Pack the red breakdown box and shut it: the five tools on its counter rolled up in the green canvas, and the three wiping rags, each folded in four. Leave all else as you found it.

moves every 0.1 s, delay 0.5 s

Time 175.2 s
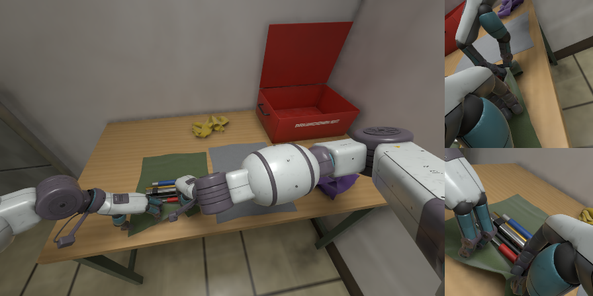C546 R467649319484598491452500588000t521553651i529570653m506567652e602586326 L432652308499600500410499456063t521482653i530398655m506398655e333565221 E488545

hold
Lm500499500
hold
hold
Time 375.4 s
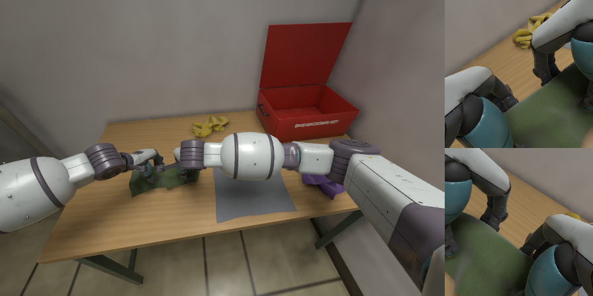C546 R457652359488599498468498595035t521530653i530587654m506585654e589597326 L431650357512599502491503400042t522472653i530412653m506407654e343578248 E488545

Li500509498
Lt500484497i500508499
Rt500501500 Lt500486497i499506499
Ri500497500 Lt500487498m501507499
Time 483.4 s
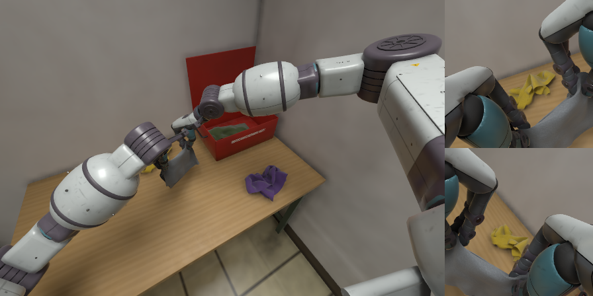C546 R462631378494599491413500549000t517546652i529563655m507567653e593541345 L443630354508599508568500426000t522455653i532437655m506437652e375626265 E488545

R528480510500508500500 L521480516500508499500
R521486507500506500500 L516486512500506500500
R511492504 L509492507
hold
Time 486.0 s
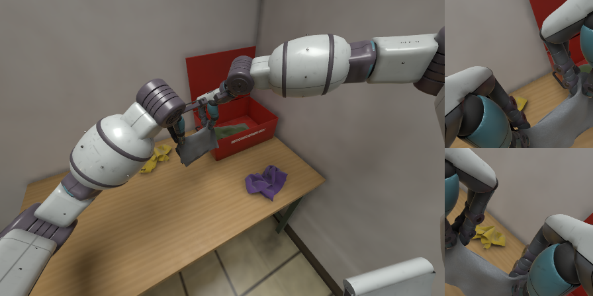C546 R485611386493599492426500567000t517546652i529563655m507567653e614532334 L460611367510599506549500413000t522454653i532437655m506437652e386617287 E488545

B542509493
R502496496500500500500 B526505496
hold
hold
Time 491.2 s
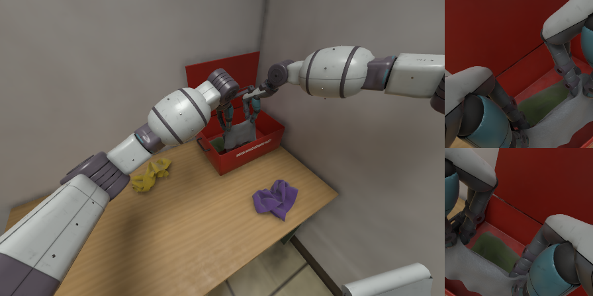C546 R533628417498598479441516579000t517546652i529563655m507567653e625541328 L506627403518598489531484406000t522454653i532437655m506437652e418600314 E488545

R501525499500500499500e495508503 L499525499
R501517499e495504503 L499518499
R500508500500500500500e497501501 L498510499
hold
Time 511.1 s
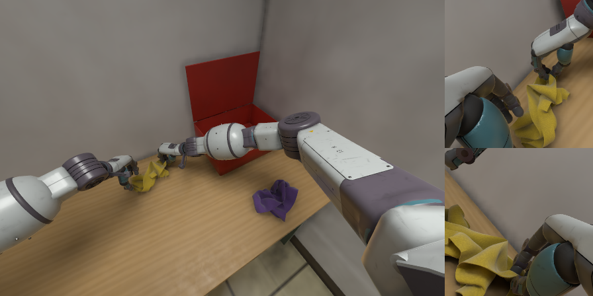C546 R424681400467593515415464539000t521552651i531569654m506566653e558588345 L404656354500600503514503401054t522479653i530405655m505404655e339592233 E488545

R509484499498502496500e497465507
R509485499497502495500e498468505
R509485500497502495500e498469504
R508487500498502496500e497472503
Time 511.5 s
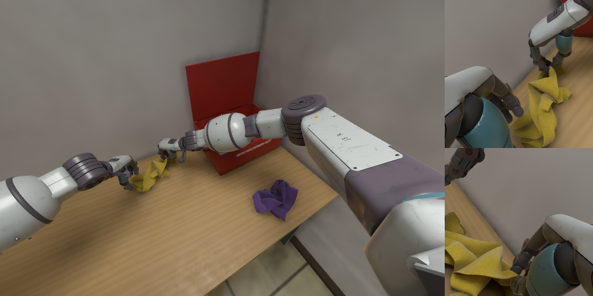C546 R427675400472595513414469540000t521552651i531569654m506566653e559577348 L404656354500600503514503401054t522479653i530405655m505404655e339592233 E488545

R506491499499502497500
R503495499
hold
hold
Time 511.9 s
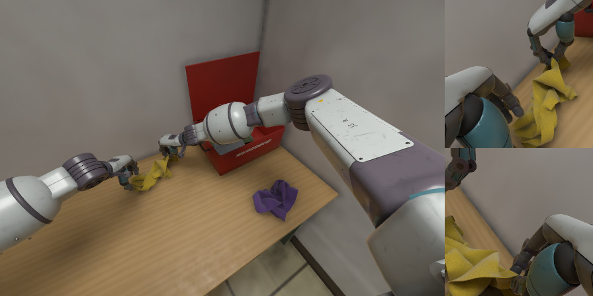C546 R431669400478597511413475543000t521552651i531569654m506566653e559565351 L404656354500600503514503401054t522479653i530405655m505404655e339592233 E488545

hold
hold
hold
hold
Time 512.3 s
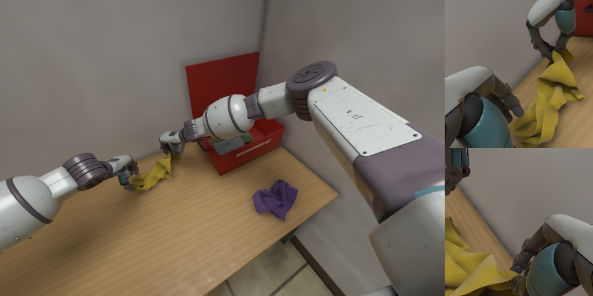C546 R433666400481598510413479545000t521552651i531569654m506566653e559558352 L404656354500600503514503401054t522479653i530405655m505404655e339592234 E488545

R500500499
hold
hold
hold
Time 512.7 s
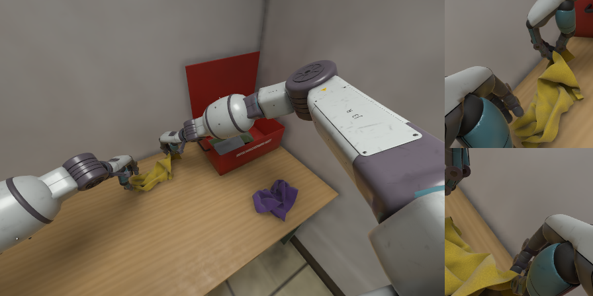C546 R433666400481598510413479545000t521552651i531569654m506566653e558557352 L404656354500600503514503401054t522479653i530405655m505404655e339592233 E488545

hold
R500492497 L498498495500499499500t500501500i500499500
R501483494499501500500 L497495489501499497500
R502471490499502500500 L494492482501499494500
R503466487500503500500 L493490478501499493500t500501500m500499500
R503463486500503500500 L492489477501498492500e488475473
R503463486500503500500e514476499 L493489478502498492500
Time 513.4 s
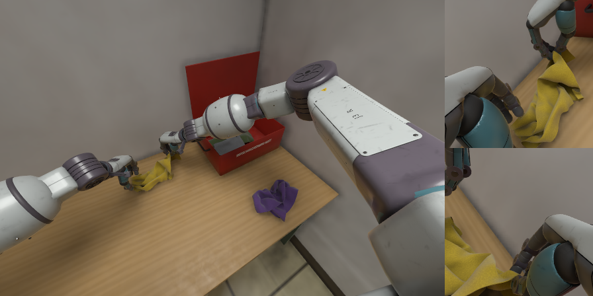C546 R433665399482598510413479545000t521552651i531569654m506566653e559557352 L404656354500600503515503401054t522479653i530405655m505404655e339592233 E488545

R503462487499503500500e512473499 L493489480502498491500
R504464487499503500500e512475498 L494490481501498491500t500501500i499499500
R504464487499503500500 L495489482501498491500
R504461487500503500500 L497488484502498491500i500499500
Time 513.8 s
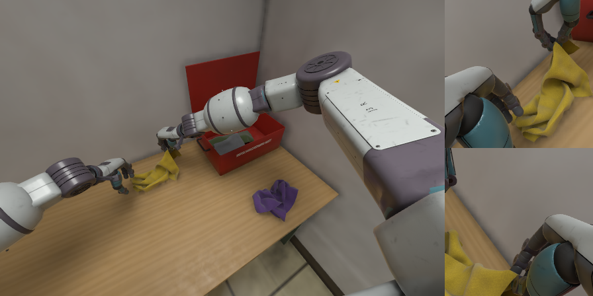C546 R434654395482598510415479548000t521552651i531569654m506566653e563552352 L402653347507600505517503401055t522480653i530404655m505404655e336587226 E488545

R505462486500504499500 L498488486502498491500
R505464486500504499500e510475496 L500489488502498491500t500501500i500499500m500499500
R505463487500504500500e510474495 L500487490502498491500
R506463488500504501500 L501488490502498491500
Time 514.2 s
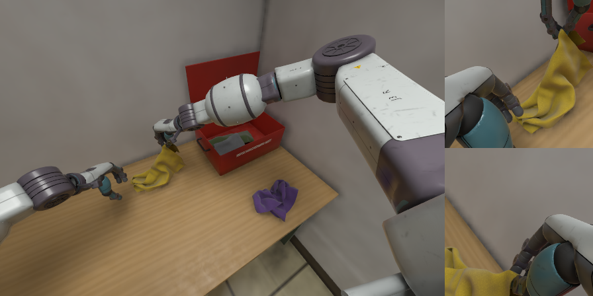C546 R436640390482598511417479552000t521552651i531569654m506566653e570544351 L400649339518598507520503402056t521481653i530404655m505403655e332577215 E488545

R506463487500504501500 L501488490502498491500
R507464486500504501500 L502488490503498490500i500499500
R507463486501504501500e512479494 L502487491503497490500
R507463486501504502500e511479493 L501488491503497490500
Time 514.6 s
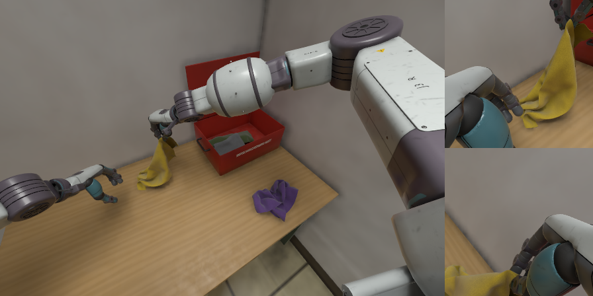C546 R437624384483598512420479556000t521552651i531569654m506566653e574535350 L400644334530595511523504403058t521481653i530403655m505403655e330569207 E488545

R506463486502505502500e512481493 L501488492504497491500
R507463487502505502500e512483493 L501487493504497491500t500501500m500499500
R507465486502505502500e511484493 L502487492504497490500
R507463487502505503500e511484492 L502487493504497490500i500499500
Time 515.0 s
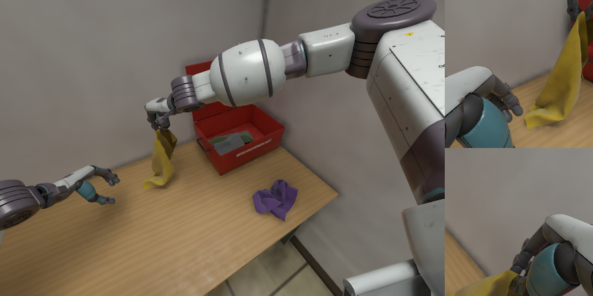C546 R440610379482597514424477560000t521552651i531569654m506566653e580528347 L401638330541590515526504404058t521482653i530402655m505402655e329561201 E488545

R507462486503505503500e510483492 L501486494505497490500t500501500
R507465486503505503500e509484492 L501488494504497490500
R507472488502505502500 L501490495503498492500
R505476492502504502500 L501491497503498494500
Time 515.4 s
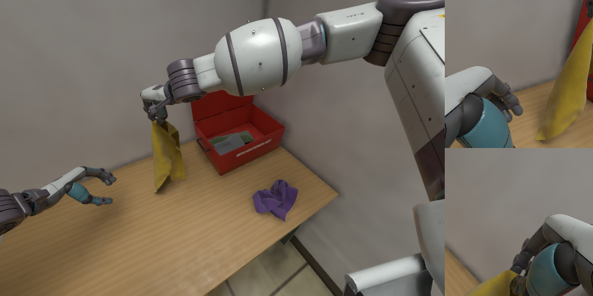C546 R443595374480596518428473565000t521552651i531569654m506566653e585520344 L403633327552583521531505405059t521482653i530402655m505402655e329554196 E488545

R502488495 L501496498
hold
L499499501500500499500
L499500501
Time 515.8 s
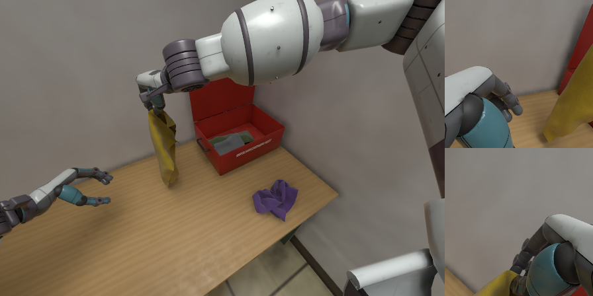C546 R446581369477595523435468568000t521552651i531569654m506566653e589514342 L403628325561574528536506407061t521483653i530401655m505402655e330547192 E488545

hold
hold
hold
hold
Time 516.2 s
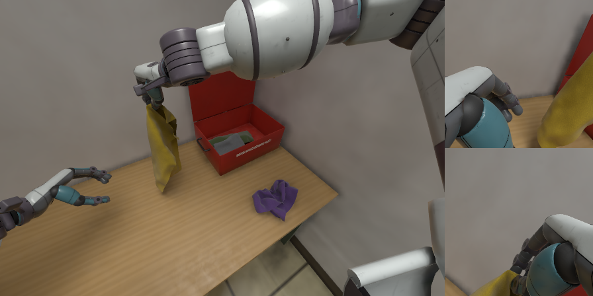C546 R446576367477594525437466570000t521552651i531569654m506566653e591512340 L404626325564571531537506407061t521483653i530401655m505402655e330545190 E488545

hold
hold
hold
hold
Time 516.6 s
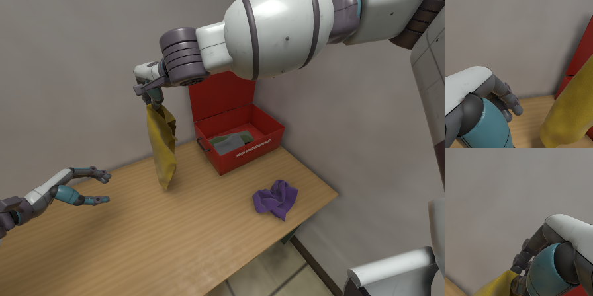C546 R446576367477594525437466569000t521552651i531569654m506566653e591512340 L404626325564570531538506407061t521483653i530401655m505402655e330545190 E488545

hold
hold
hold
hold
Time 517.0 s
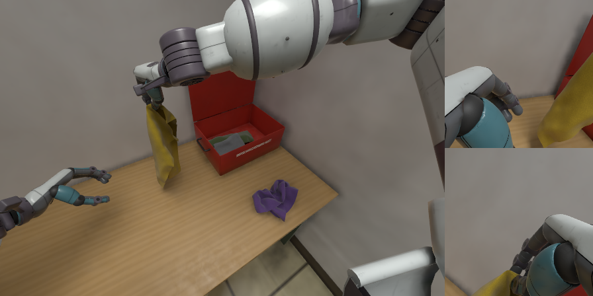C546 R446576367477594525437466570000t521552651i531569654m506566653e591512340 L404626325564570531537506407061t521483653i530401655m505402655e330545190 E488545

hold
hold
hold
hold
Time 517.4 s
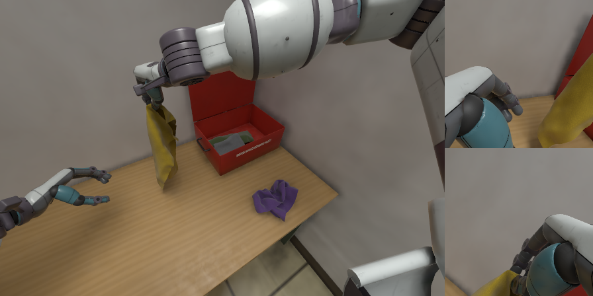C546 R446576367477594525437466569000t521552651i531569654m506566653e591512340 L404626325564570531537506407061t521483653i530401655m505402655e330545190 E488545

hold
hold
hold
hold
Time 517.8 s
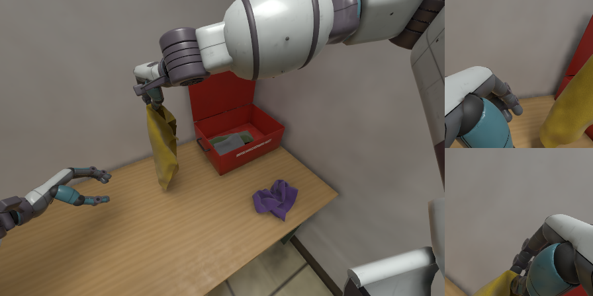C546 R446576367477594525437466569000t521552651i531569654m506566653e591512340 L404626325564570531537506407061t521483653i530401655m505402655e330545190 E488545

hold
hold
hold
hold
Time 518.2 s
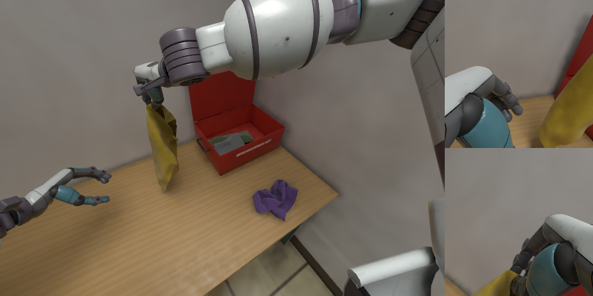C546 R446576367477594525437466569000t521552651i531569654m506566653e591512340 L404626325564570531537506407061t521483653i530401655m505402655e330545190 E488545

hold
hold
hold
hold
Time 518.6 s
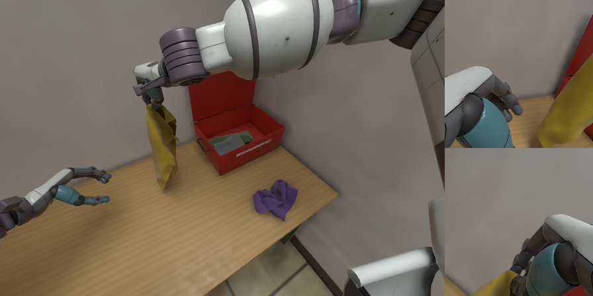C546 R446576367477594525437466569000t521552651i531569654m506566653e591512340 L404626325564570531537506407061t521483653i530401655m505402655e330545190 E488545

hold
hold
hold
hold
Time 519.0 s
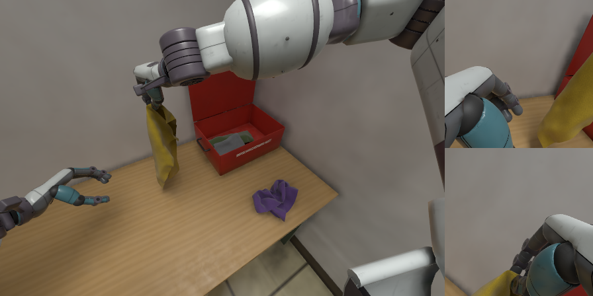C546 R446576367477594525437466569000t521552651i531569654m506566653e591512340 L404626325564570531537506407061t521483653i530401655m505402655e330545190 E488545

hold
hold
hold
hold
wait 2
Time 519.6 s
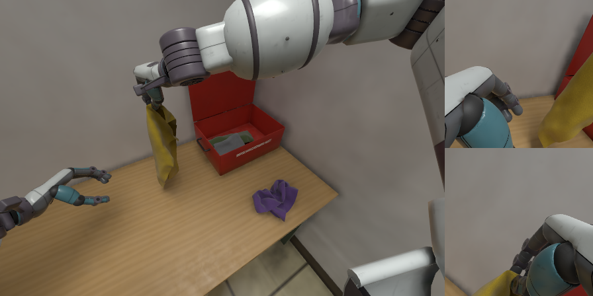C546 R446576367477594525437466569000t521552651i531569654m506566653e591512340 L404626325564570531537506407061t521483653i530401655m505402655e330545190 E488545

hold
hold
hold
hold
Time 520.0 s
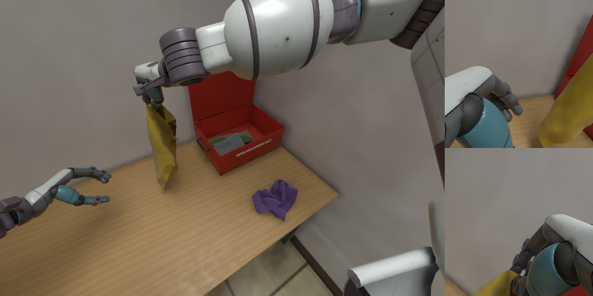C546 R446576367477594525437466569000t521552651i531569654m506566653e591512340 L404626325564570531537506407061t521483653i530401655m505402655e330545190 E488545

hold
hold
hold
hold
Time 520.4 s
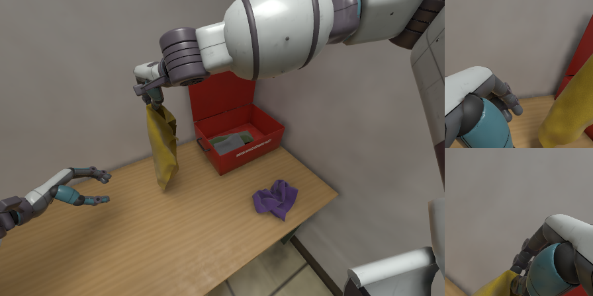C546 R446576367477594525437466569000t521552651i531569654m506566653e591512340 L404626325564570531537506407061t521483653i530401655m505402655e330545190 E488545

hold
hold
R494500504500502500500 L499500500
R487500509499503499500 L497500500500501501500
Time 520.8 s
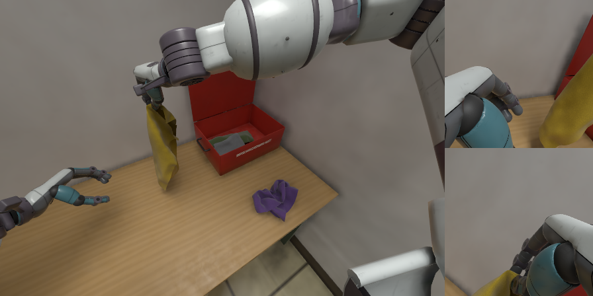C546 R446576367477594525437466569000t521552651i531569654m506566653e591512340 L404626325564570531537506407061t521483653i530401655m505402655e330545190 E488545

R477502515499505499500e470495508 L495500500
R472503519499506498500 L493501500499502501500
R469506520499507498500 L493502500498502502500
R470506520498508499500 L492502501498502503500
R471510519498508499500e460503507 L492502502498502505500
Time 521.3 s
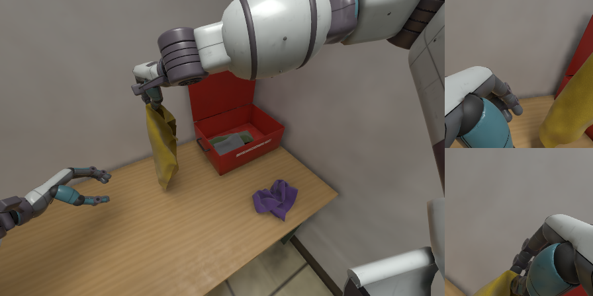C546 R445576368477594525438466570000t521552651i531569654m506566653e590512340 L403626325564570531537506407061t521483653i530401655m505402655e330545190 E488545

R474514517498508499500e462504506 L492503502498503506500
R481518513499507499500e469507505 L492504503498505507500
R489524508499506499500e478512506 L492507504498505508500
R496525503499505499500e487513505 L493507505498505509500
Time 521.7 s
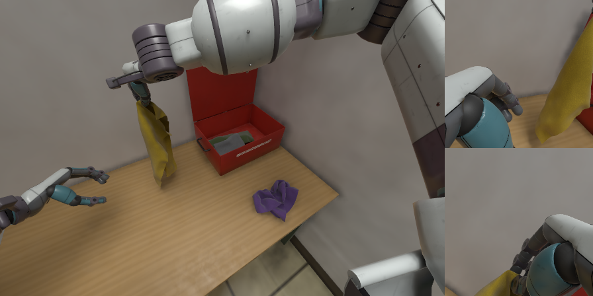C546 R435577375482595524443470576000t521552651i531569654m506566653e577510344 L401626324563572528535505406061t521483653i530401655m505402655e330544190 E488545

R501524500e493512504 L496506505498504509500
R504523498500502500500e497512503 L498506504498504509500
R505525496e499514503 L499507504498504509500
R508525491e503514503 L499508505498506508500
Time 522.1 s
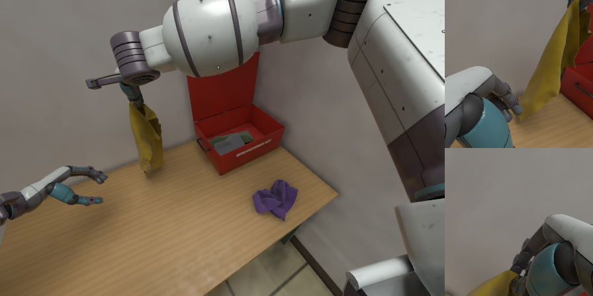C546 R426584382486596523451473583000t521552651i531569654m506566653e562512347 L398628325558578522529505405061t521483653i530401655m505402655e330544192 E488545

R513524488e508512502 L498509506498506508500
R517524484499500499500 L499509505499506507500
R519519482 L501506505499505507500
R520516480 L501506504499505506500
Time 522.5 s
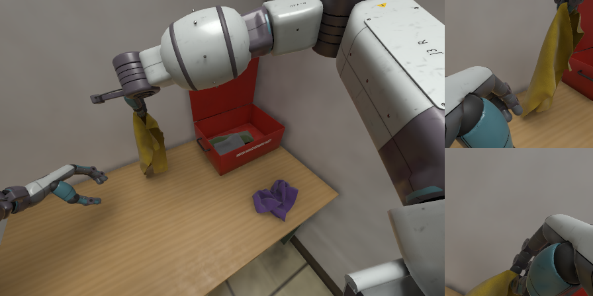C546 R426594381487597522454474585000t521552651i531569654m506566653e558517348 L396631326549585517523506403061t521483653i530401655m505402655e330547193 E488545

R522518479499500500500e515508500 L501507504499505505500
R521517479e515506500 L500506504499505505500
R520516480e514506500 L500506504499505505500
R520517480499500499500e513509500 L501507504499505506500
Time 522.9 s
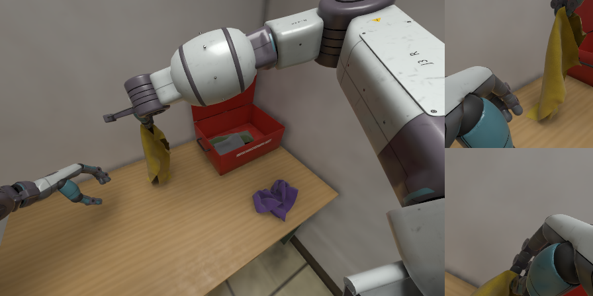C546 R431603376488597522454475585000t521552651i531569654m506566653e561522349 L395635328541590512514506401061t521483653i530401655m505402655e330554196 E488545

R520519481e512510500 L502507504499505506500
R519520481e512511500 L502506505499505506500
R519520481499500499500e511512500 L501507504500505505500
R519520481e511512499 L502507504500505505500
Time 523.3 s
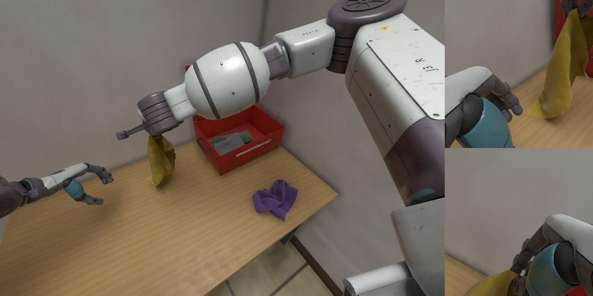C546 R439609368487597522454475585000t521552651i531569654m506566653e567525349 L395637330535593508507506400061t521483653i530401655m505402655e330560198 E488545

R519520482499500499500e511511499 L502507504500505506500
R519520481e511512499 L503506505500505506500
R519520481498500499500e510513500 L504508504500505505500
R519520482e511513499 L503506504500504505500
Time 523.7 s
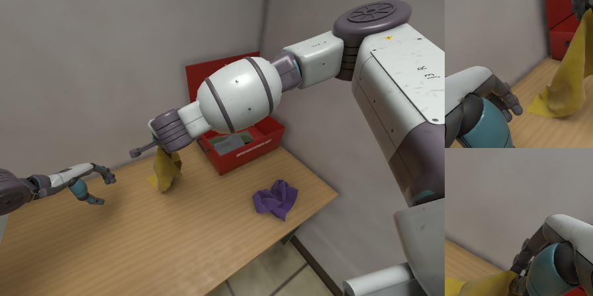C546 R447617360488597521454476585000t521552651i531569654m506566653e573529349 L395640331528596504499505400061t521483653i530401655m505402655e330565201 E488545

R519520482e511514499 L504507504500504505500
R518520481499500500500e510514498 L504506504500505505500
R519522481498500499500e510515499 L504508503500505505500
R519521482e509516498 L504507504500505505500
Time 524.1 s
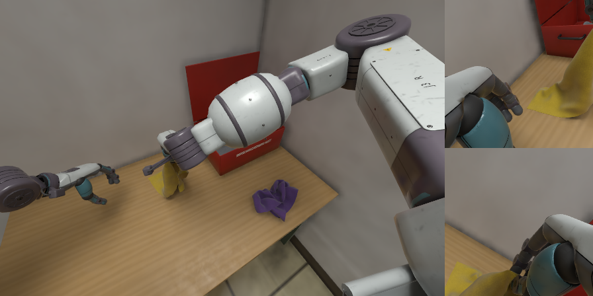C546 R455625352489597520453477585000t521552651i531569654m506566653e577535349 L395643333521598503492505400061t521483653i530401655m505402655e331570204 E488545

R519521482e509516498 L504507504500504505500
R518521482499500499500e509516498 L504507505500504504500
R518522482e509517497 L504508504500504504500
R518522482498500499500e509517497 L504509504500505504500
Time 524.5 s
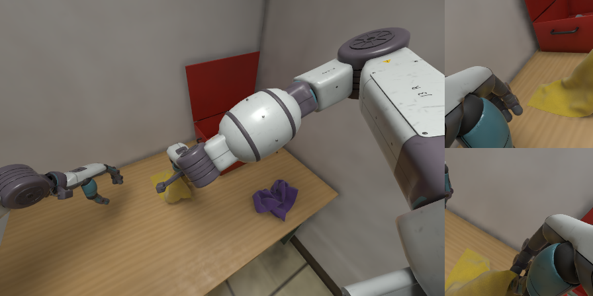C546 R462633345489598518453479586000t521552651i531569654m506566653e581540348 L397646334515599502485504401061t521483653i530401655m505402655e331575207 E488545

R518522482e509517497 L505508504501505504500
R518523483e509518497 L506509504501504504500
R517521484499500499500e508518496 L505507504501504504500
R515518487e507514496 L505506503500503503500
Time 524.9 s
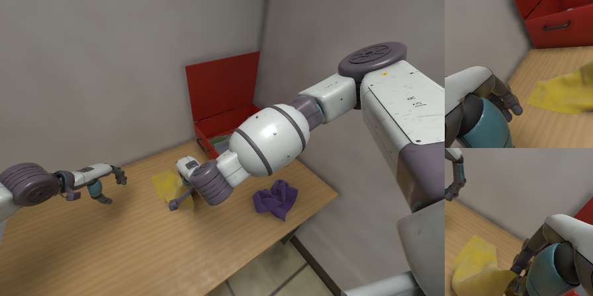C546 R470641337491598517453480586000t521552651i531569654m506566653e585546347 L398649336508600501479503402061t521483653i530401655m505402655e332579210 E488545

R511515489e505511497 L503506502500503502500
R506508493 L502504501
hold
hold
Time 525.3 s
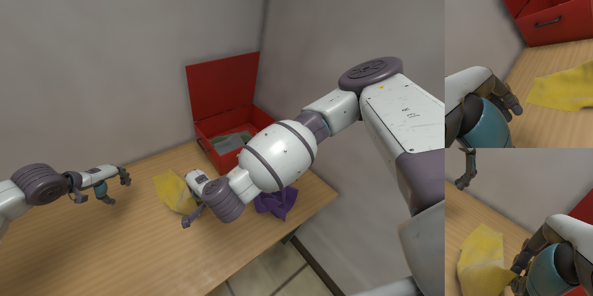C546 R477650330491598516453482586000t521552651i531569654m506566653e589554346 L400652338503600502473503404061t521483653i530401655m505402655e334583213 E488545

hold
hold
hold
L503502508500504500500
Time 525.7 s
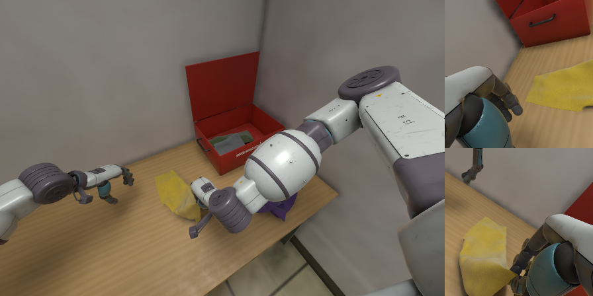C546 R481655326492598515453483586000t521552651i531569654m506566653e592558345 L401654339500600502470502405061t521483653i530401655m505402655e334585215 E488545

L507506517500508500500t500499500m500501500
L512511528500513500500i500501500
L515513534500516500500t500498500i500502500m500502500
L517515537500518500500t500497500
L517517538500518500500t500493499i500505499m500503499
L518519537500518500500t500499500i500501500m500501500
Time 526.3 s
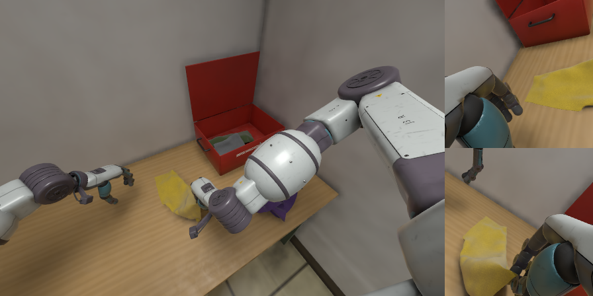C546 R481655326492599515453483586000t521552651i531569654m506566653e592558345 L401654339500600502468502405061t521483653i530401655m505402655e335586216 E488545

L518520536500517500500t500496500i500503500m500503500
L519521535500517500500t500501500i500501500m500501500
L519523535500517501500m500501500
L519525533500516501500t500501500
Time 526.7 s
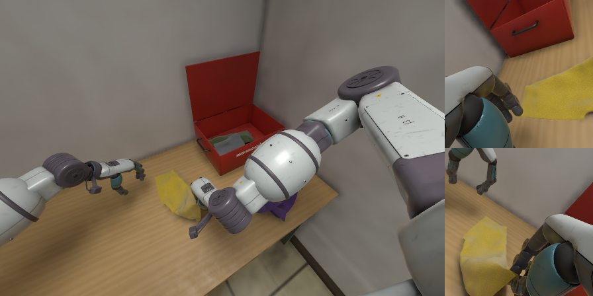C546 R481655326492599515453483586000t521552651i531569654m506566653e592558345 L407659352501600502449502414057t521481653i530403655m505403655e340595229 E488545

L519526531501515500500t500499500i500501500m500501500
L516522525501512500500t500497500i500502500
L512517519501509500500t500499500i500501500
L506509510500505501500
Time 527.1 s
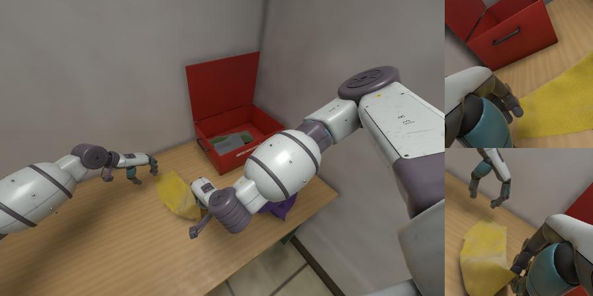C546 R481655326492599515453483586000t521552651i531569654m506566653e592558345 L414667366502600501430502429050t521477653i530406655m505406655e349605246 E488545

Li500499500
hold
hold
hold
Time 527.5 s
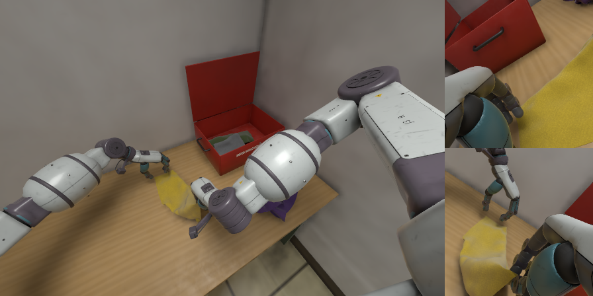C546 R481655326492599515453483586000t521552651i531569654m506566653e591558345 L421677378502600501416502445050t521477653i530407654m505407655e360611262 E488545

L500505500
L500509500500501500500i500501500
L501512499t500497500i500502500m500501500
L501511500501501500500t500499500i500501500
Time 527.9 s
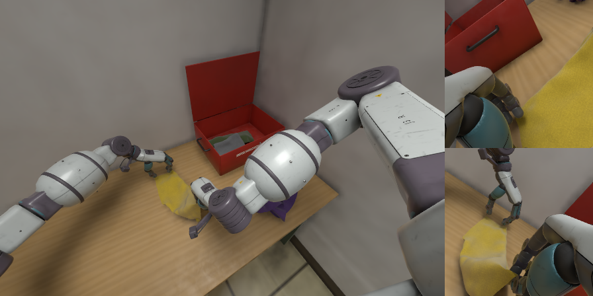C546 R481655326492599515453483586000t521552651i531569654m506566653e592558345 L423680381501600500414501449049t521477653i530407654m505407655e363612265 E488545

L500511500t500498500i500501500m500501500
L500510500500501500500t500501500i500499500
L501506499500501500500
L501504499
